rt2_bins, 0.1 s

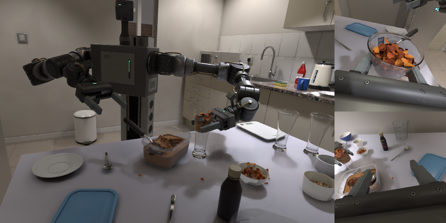R 582 269 217, 28 88 -38, 95 -30 0, 88. L 413 527 144, 57 -78 -26, -80 -59 0, 68. Camera 1111 634 404, -91 -30 -29, -33 94 6

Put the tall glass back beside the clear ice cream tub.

0 128 128 128 128 128 128 51 127 127 125 128 128 128 120
